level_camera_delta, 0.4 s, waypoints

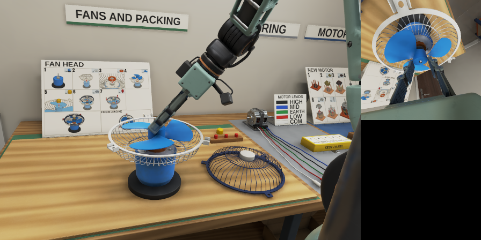R -36 249 623, -58 80 12, -21 0 -98, 44. Base. Camera 447, 3 36 93, 100 -7 0

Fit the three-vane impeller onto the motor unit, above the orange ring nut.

R500509501500500500491 B500500500
